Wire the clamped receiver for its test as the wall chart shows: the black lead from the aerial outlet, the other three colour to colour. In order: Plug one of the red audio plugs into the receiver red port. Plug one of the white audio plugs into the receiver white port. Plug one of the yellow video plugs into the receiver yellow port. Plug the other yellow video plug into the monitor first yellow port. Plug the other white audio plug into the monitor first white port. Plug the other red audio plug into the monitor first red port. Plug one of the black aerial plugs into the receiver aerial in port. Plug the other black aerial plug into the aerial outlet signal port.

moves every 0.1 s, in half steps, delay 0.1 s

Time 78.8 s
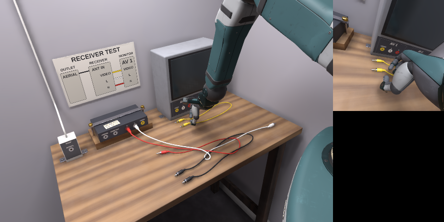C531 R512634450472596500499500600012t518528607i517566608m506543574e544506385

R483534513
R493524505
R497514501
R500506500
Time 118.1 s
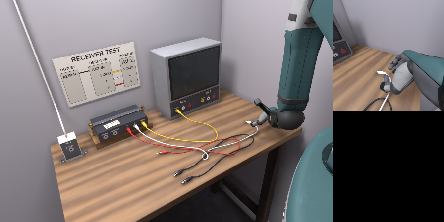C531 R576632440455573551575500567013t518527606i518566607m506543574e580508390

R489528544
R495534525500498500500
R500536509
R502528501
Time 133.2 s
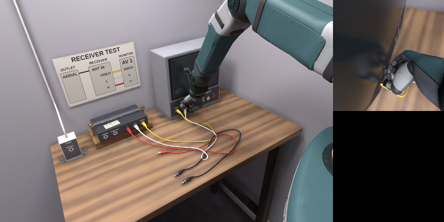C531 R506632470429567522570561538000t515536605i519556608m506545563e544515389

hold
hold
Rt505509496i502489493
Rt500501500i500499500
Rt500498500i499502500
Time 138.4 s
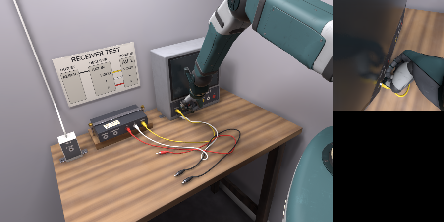C531 R506631470429567522569560540000t517539606i519551608m507544569e544514389

R501502503
R498500503
R496500502
hold
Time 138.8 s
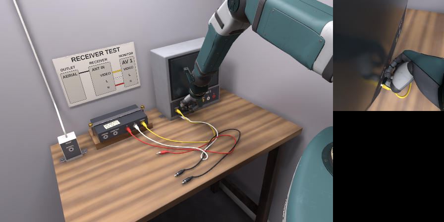C531 R506632471429567522569560540000t517539606i519551607m507544569e544515389

Rt501504498i501496498
R499498502t502510495i502491495m500500499
Rm500500497
Rt501509495
Rt501510494i502490494m500500497
Rt501511494
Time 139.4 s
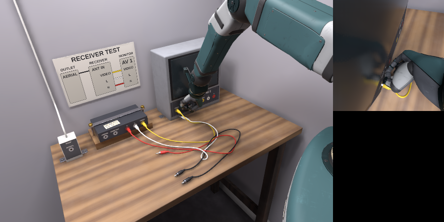C531 R506632471429567522569560540000t517540606i519550607m507544566e544515389

R505496498t500502501i500499500m500500501
R513490494t498485509i497518508m500498504
R523480483500502500500t496473510i496528510m500500507
R530470476500504500500t497474508i497529508
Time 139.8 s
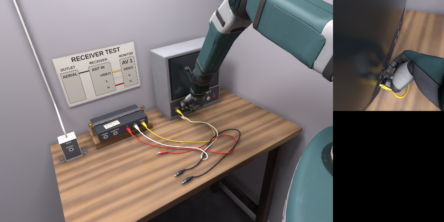C531 R507631470429567522569560540000t517538609i519554610m507543566e544514388

R537460468t499482503i498520503m499501505
R537454463499498497500t500490501
R529460466500488491500m500500502
R516470472501474487500t500498500i500501500
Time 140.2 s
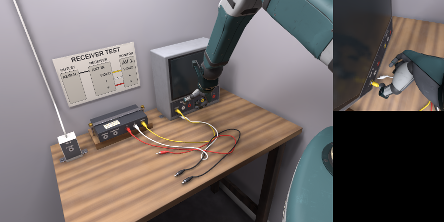C531 R515621463430568523570559540040t514510617i515585618m506543573e548502385

R505484480500462479500
R497492485501454478500t501500500
R495496485501450478500
R492496486501450478500
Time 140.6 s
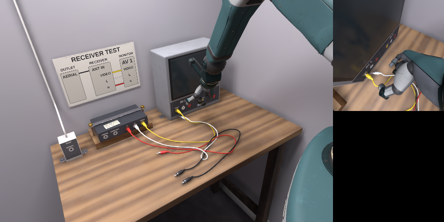C531 R517619458437577504563549560041t515509617i515585618m506543574e550497382

R490496485501450478500
R490496485500448479500
R490498485500448479500
R491498483500448479500
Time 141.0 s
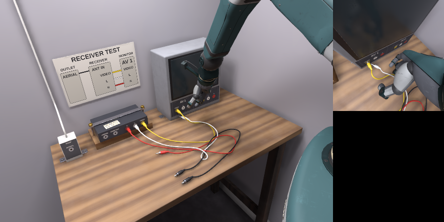C531 R516618454453587483543539581041t515508617i515585618m506543574e549496381

R491498483500448479500
R491496483502446480500
R489498482501446482500
R488498484501448482500
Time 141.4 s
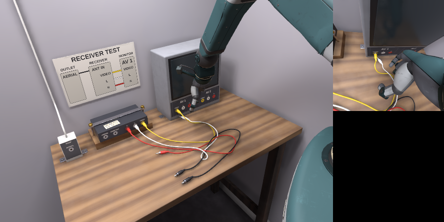C531 R515618450473592471517535592041t515508617i515585618m506543574e548496381

R489502491500454484500
R488506498500464488500
R488508505499478493500
R492510507499490497500
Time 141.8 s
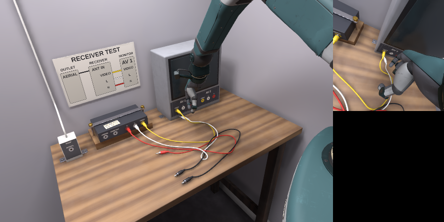C531 R513619448496594465487534593041t515508617i515585618m506543574e545498381

hold
hold
hold
hold
R496514500
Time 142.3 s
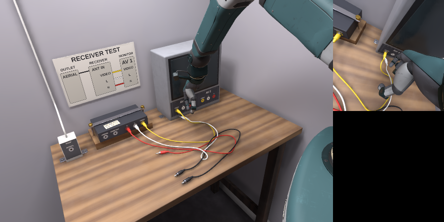C531 R512620449498594465485534593041t515508617i515585618m506543574e545500382

R495530497
R496540495500498500500
R496542495
R498540496
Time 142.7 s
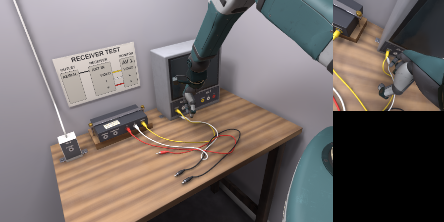C531 R512625449498594465485534593041t515508617i515585618m506543574e544503383

R500534500
R502532501
R502530501
R507522504500502500500
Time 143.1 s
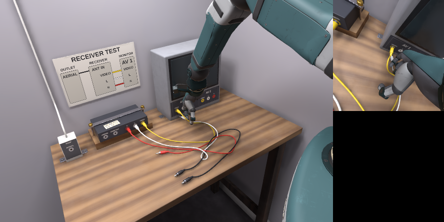C531 R511633448498594465485535593041t515508617i515585618m506543574e543508386

R517510507500504500500
R526504510500506500500
R533500514500506500500
R540500518500508500500
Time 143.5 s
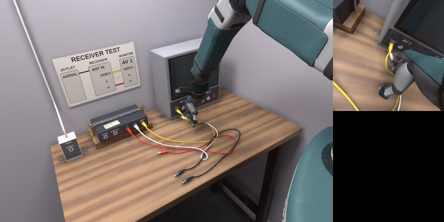C531 R514636449497593465486535593041t515508617i515585618m506543574e544511387

R543500518500508500500
R547500515500510500500
R550498513500510500500
R552500509500510500500
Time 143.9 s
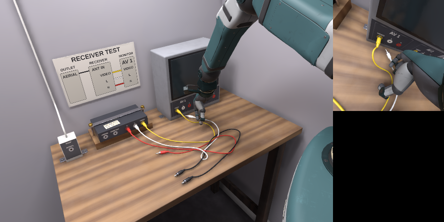C531 R523636453495593465493535594041t515508617i515585618m506543574e549511389

R553500507500510500500
R553500507500510500500
R551500508500508500500
R544500507500508500500
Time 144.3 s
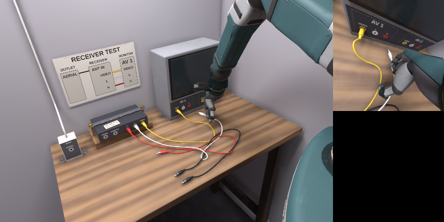C531 R534636455492593465500535594041t515508617i515585618m506543574e555510390

R535500506500506500500
R521500503500504500500
hold
hold
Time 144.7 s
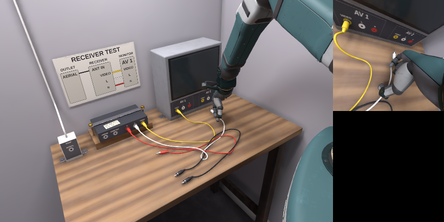C531 R541636456490594466505535594041t515508617i515585618m506543574e558510391

hold
R500496500t501509491i502488489
R500490500t501512489
R500480500t501510491i501491492
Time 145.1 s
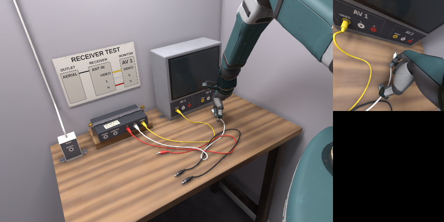C531 R542636456490594466505535594037t516511616i516581616m506543574e559509390

R500470500502500501500t501507496i501494498
R503464499505506503500t500503499i500495500
R504464500512516507500
R508478498525532517500t500501500
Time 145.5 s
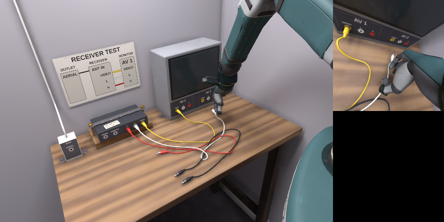C531 R542630456489594468506533594020t517522607i517570607m506543574e559505388

R514494496537548528500t501502500
R516506495547558538500t500500499i500499500
R516514495553560548500t500503499i501496499m500500499
R516520495552556555500t500501500i500499500m499500500
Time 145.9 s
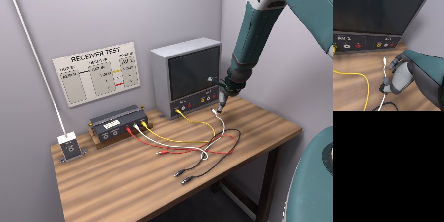C531 R543627457470595493528516595017t517524607i517568608m506543574e561499386

R515522495547546554500t500504500i500497499m500500499
R512518495535532543500t500501501i499502501m500500501
R508512498524518527500
R503506499513508514500t500499500
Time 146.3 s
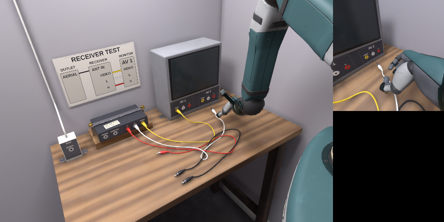C531 R545630458442569543561501579013t517527606i517566607m506543573e562510391

Ri500501500
hold
hold
R499502511
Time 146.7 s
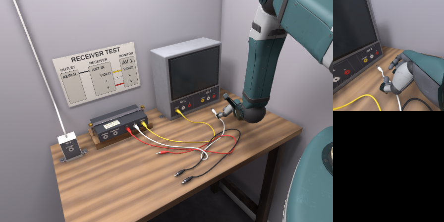C531 R546631458440563549564500577015t517526606i517568608m506543574e562513392

R493504524
R489506540
R485508554502498501500
R484510560
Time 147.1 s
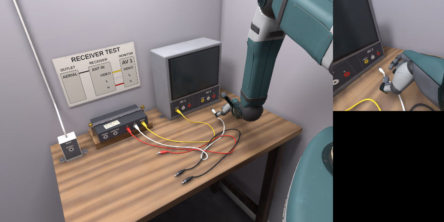C531 R544631463440563549563500577015t517526606i517568608m506543574e562515393

R484512560500498500500
R488520546
R494530531
R498534515
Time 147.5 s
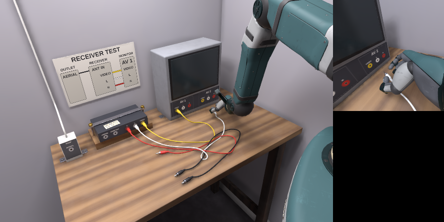C531 R541634474439563549562500578015t517526606i517568608m506543574e561522395

R502532505
R503522499
R503514499
hold
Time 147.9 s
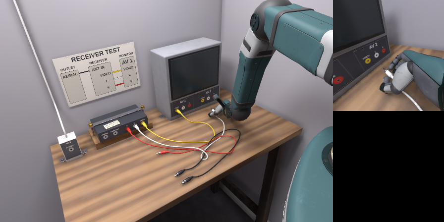C531 R540641477439563548562500578015t517526606i517568608m506543574e560528396

hold
hold
Rt501505500i501495500
R498500499
Ri501495500
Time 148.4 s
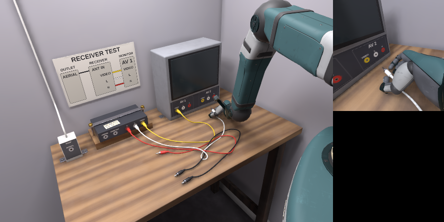C531 R541642477439563549562500578014t517527606i517567608m506543574e561529396

Ri500495500
Rt500501500i500495500
Rt500502500i500495500
Rt500503500i501494500
